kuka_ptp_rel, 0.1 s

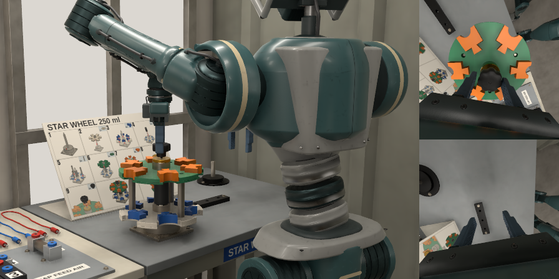R joints 87 36 -92 80 -92 86 122, 540 -196 182, 0 0 -100, -97 -23 0, 59. L joints 120 33 -124 107 -70 68 122, 433 141 234, 0 0 -100, -86 51 1, 54. Torso joints 491. Base. Camera -879 831 527, 83 -53 -18, -54 -84 1

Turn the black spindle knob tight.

R: PTP_REL {A1 -0.02, A2 -0.05, A3 0.00, A4 -0.11, A5 0.01, A6 0.00, A7 -0.06}
L: PTP_REL {A1 -0.78, A2 0.40, A3 1.01, A4 0.01, A5 -0.82, A6 0.71, A7 -6.96}
L: GRIP(43.1)
